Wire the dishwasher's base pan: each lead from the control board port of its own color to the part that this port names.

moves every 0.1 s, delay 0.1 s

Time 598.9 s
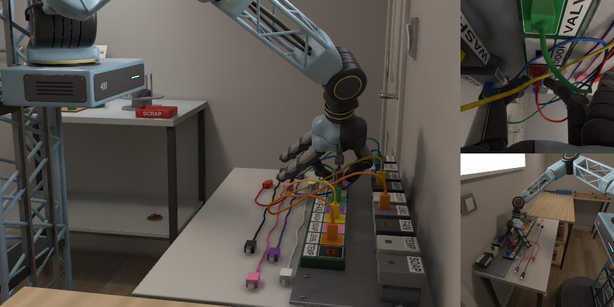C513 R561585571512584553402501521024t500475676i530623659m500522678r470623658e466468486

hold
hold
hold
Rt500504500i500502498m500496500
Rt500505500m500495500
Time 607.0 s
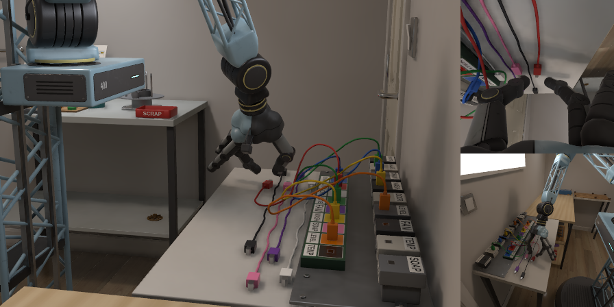C513 R521586588519587546407501536028t500473676i530625657m500524678r470625657e464433504

R496513502
R498513502
R498510501
R497506501
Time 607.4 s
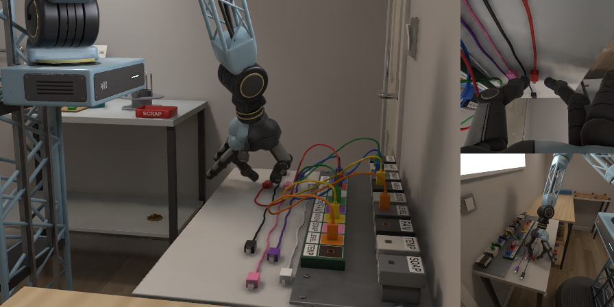C513 R520591589519587546407501537028t500473676i530625657m500524678r470625657e470433508

R495503502500500499500
R493502503
R494503502
R496504502
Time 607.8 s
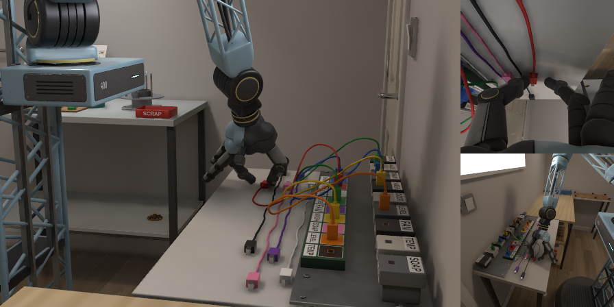C513 R518592590520587546407502537028t500473676i530625657m500524678r470625657e473432510

R498505501
R499505500
hold
hold
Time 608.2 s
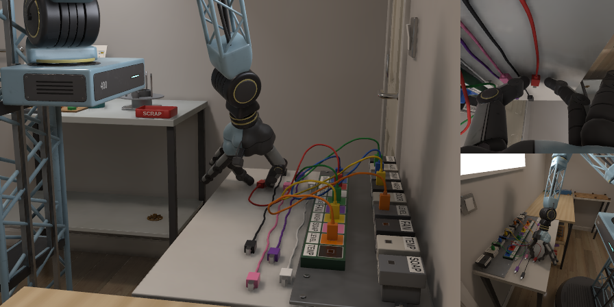C513 R517594590520587546407502537028t500473676i530625657m500524678r470625657e474432512

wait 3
Rt500503500m500497500
Rt500505500m500495500
hold
Rt500505500m500495500
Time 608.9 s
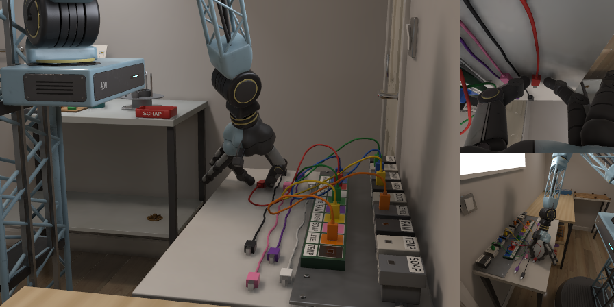C513 R518593590521586546407503537024t500474676i530625657m500522678r470625657e474432512

R499503501t500506500m500495500
Rm500495500
Rt500506500m500495500
Rt500507499m500495500
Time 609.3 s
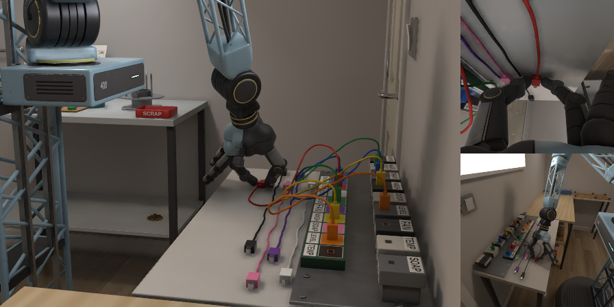C513 R518593590521586546407503537017t500477677i530625657m500517678r470625657e474432512

R498503501t500503499m500498499
R498503501500500502500t500507497i500498501m500492496r500498502
Rt500512495i500495505m500485493r500495504
Rt500515494i500492506m500482492r500493506
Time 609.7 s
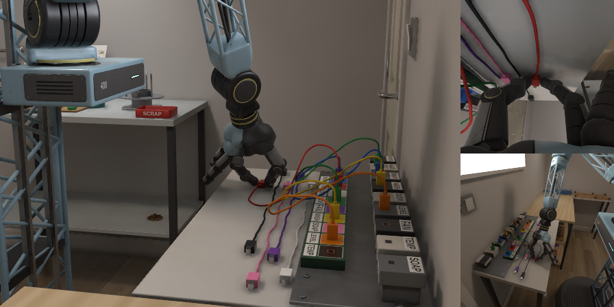C513 R518593590521587545407503537014t500477676i530623659m500515678r470624657e475431513

R499501501t500514495i500492506r500492506
R499498501i500492506r500492506
R501490501499500501500i500492505r500492506
R505480500497500501500t500509497i500492505m500488495r500492505
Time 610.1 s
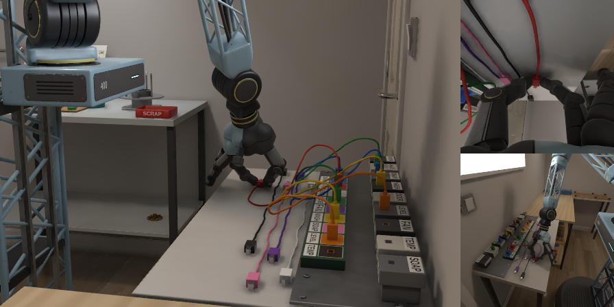C513 R518593590520587545407502537012t500479676i530614665m500514677r470615664e474431513

R510469501493499502500t500506499i500492505m500493498r500492505
R515460501489499504500t500506498i500492505r500492505
R521454502486499504500i500492505m500492497r500493504
R524451502484499505500t500508497i500492504m500489496r500493504e488454551
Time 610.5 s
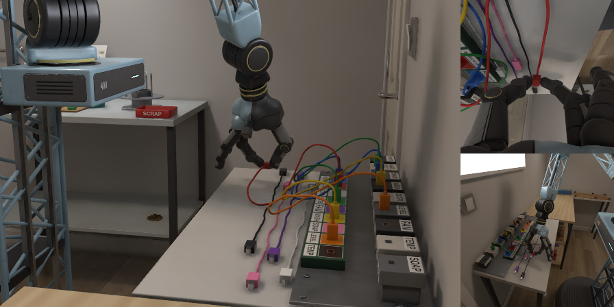C513 R521582590517591537407503536013t500479676i530606670m500515678r470607670e470419521

R528454503483499505500t500509497i500492504m500487495r500493504e494461553
R532458505482499505500t500510496i500494503m500485494r500494503e501471552
R536466506482499505500t500511496m500483493r500494503e511482549
R538473508483499505500t500512495i500498501m500482492
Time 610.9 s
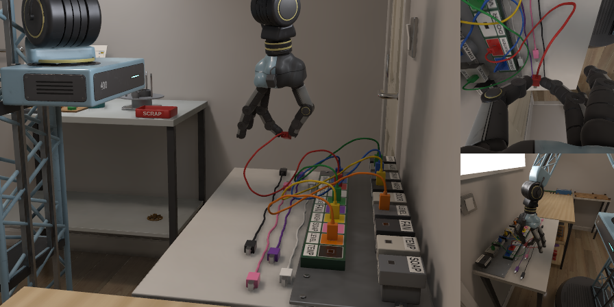C513 R534561591510599512406506534013t500479676i530596676m500515678r470598674e466403541

R539479508483499505500
R539482508482499505500
R540483509482498505500
R538486511481498505500
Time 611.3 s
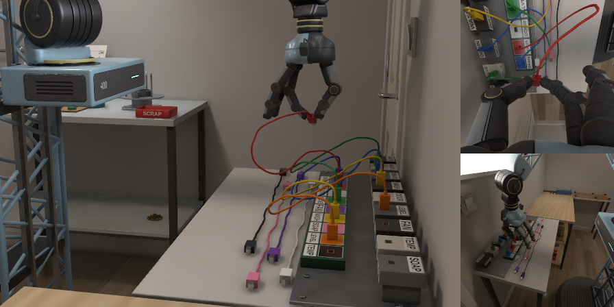C513 R549552594503599488405506531012t500479676i530595676m500515678r470595676e475402557

R535490512481499505500
R531495514480499504500
R528499515480499504500
R525502516480498505500
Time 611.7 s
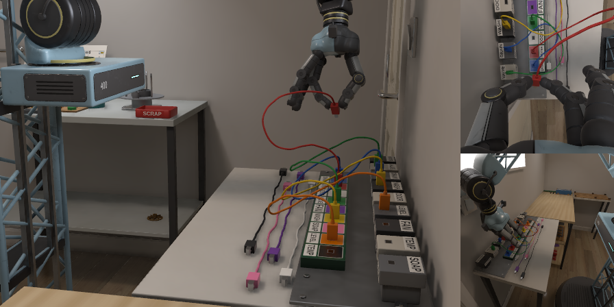C513 R563547599496593463404507527012t500479676i530595676m500515678r470595676e489409572

R523503517480498505500
R523504517480498505500
R523504517479499504500
R524510515480499504500
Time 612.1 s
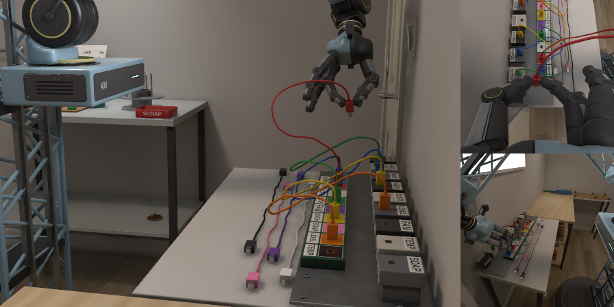C513 R572547605491579439403506523012t500479676i530595676m500515678r470595676e503422589

R526517514481498504500
R528527512483498504500
R528534511484499504500
R524537508487499503500
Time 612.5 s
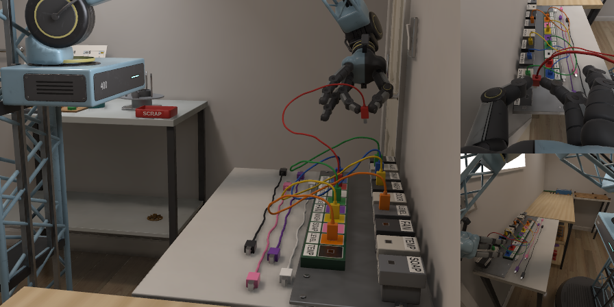C513 R583554611487561422402506521012t500479676i530595676m500515678r470595676e515442607

R519537505490498502500
R512531502494498501500
R506525500
R502517499499499500500t500511496i500499500m500483493
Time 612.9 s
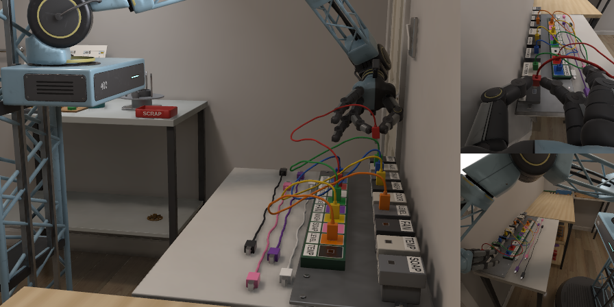C513 R590567613486551415402505519012t500479676i530595676m500515678r470595676e522463618

R500511499t500508498m500489496r500499501
Rt500506498m500492497
hold
R500500499i500501500
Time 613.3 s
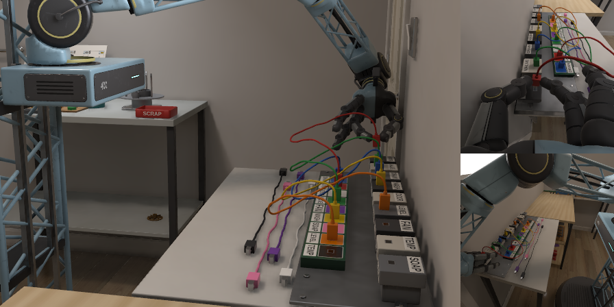C513 R590571613486550415402505519013t500479676i530594676m500515678r470595676e523468619

Rr500501499
hold
hold
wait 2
R500502501499500501500
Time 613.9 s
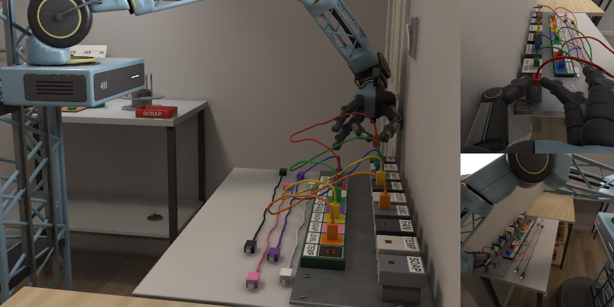C513 R590571613486550415402505519013t500479676i530595676m500515678r470595676e523468619

R500504502498500502500
R501507502498499504500
R501508501498499504500
R500508499
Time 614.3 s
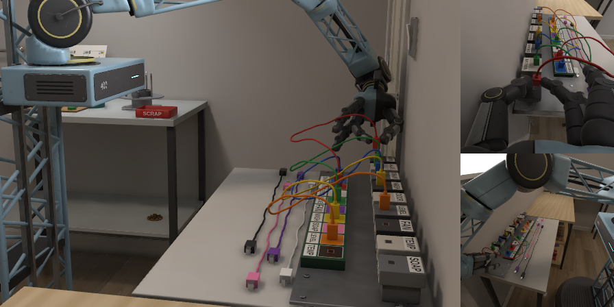C513 R591573613485548413402502518013t500479676i530595676m500515678r470595676e524471621

R499506498
R499505498
R500505498
hold
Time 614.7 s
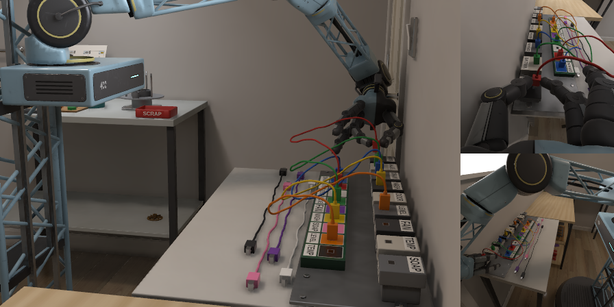C513 R591575613485547413402501518013t500479676i530595676m500515678r470595676e524474621

hold
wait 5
R500500499
R500498500
R500497500
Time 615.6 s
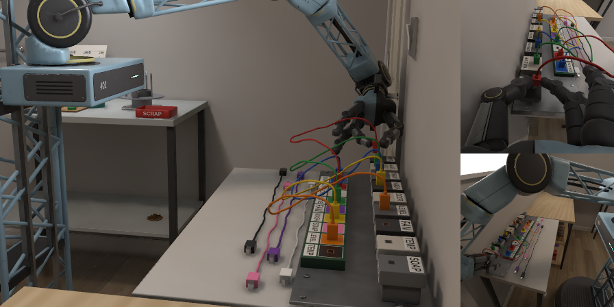C513 R591575613485547413402501518013t500479676i530595676m500515678r470595676e524474621

R500496500
R500497500
hold
hold
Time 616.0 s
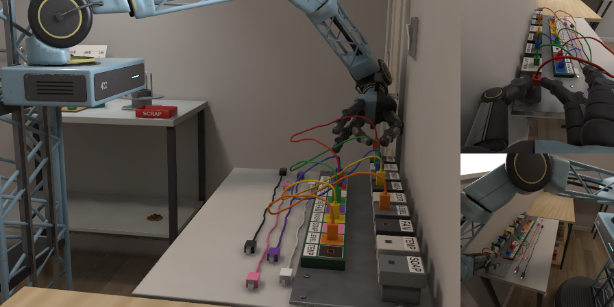C513 R591574613485547413402501518013t500479676i530595676m500515678r470595676e524473621

hold
hold
R499500500503499499500
R499501499505499499500
R500501498505499499500m500490497
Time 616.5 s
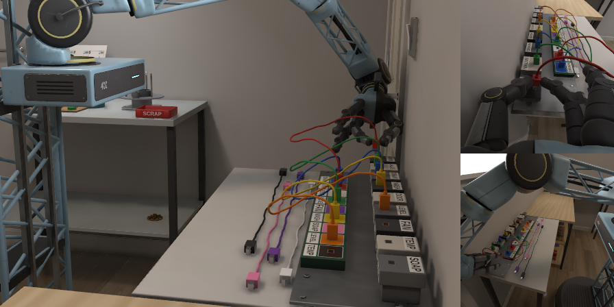C513 R590574613486549414401501517013t500479676i530595676m500515678r470595676e524471620

R500503498504499499500m500491497
R500504499
R499502498
hold
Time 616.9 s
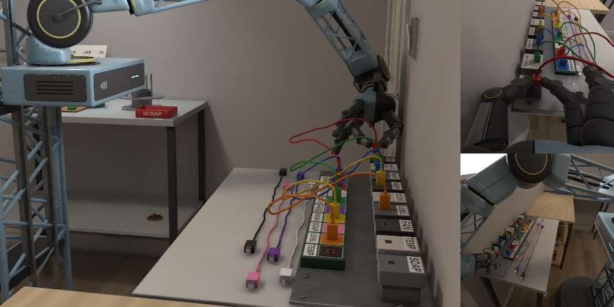C513 R590575612487553416401502516013t500479676i530595676m500515678r470595676e524468618

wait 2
R500501500
hold
R500502499
hold
